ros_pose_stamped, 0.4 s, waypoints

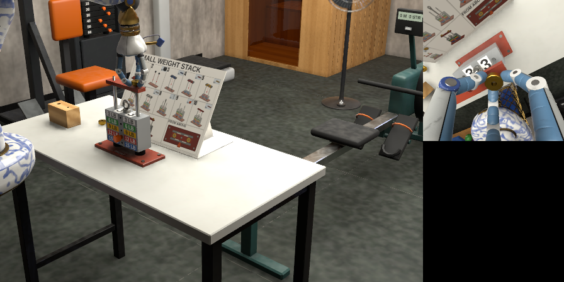R 492 -199 260, 3 -2 -100, -88 -48 -2, 23, tips 0 -20 147, 19 10 147, -15 8 146. Base. Camera -611 -1532 773, 68 62 -39, 67 -74 0
pose: {position: {x: 0.4922, y: -0.1991, z: 0.2602}, orientation: {x: 0.860, y: -0.510, z: 0.019, w: 0.001}}
gripper: {position: 0.0233}
thumb: {thumb_x: 0.0000, thumb_y: -0.0200, thumb_z: 0.1467}
index: {index_x: 0.0191, index_y: 0.0103, index_z: 0.1466}
middle: {middle_x: -0.0153, middle_y: 0.0082, middle_z: 0.1460}
base: {forward: 0.0000, left: 0.0000, turn_left: 0.000}

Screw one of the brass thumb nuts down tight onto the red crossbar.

pose: {position: {x: 0.4937, y: -0.1993, z: 0.2599}, orientation: {x: 0.703, y: -0.711, z: 0.018, w: 0.008}}
gripper: {position: 0.0088}
thumb: {thumb_x: 0.0010, thumb_y: -0.0010, thumb_z: 0.1376}
index: {index_x: -0.0028, index_y: -0.0027, index_z: 0.1338}
middle: {middle_x: 0.0010, middle_y: -0.0030, middle_z: 0.1366}
base: {forward: -0.0001, left: 0.0001, turn_left: 0.000}
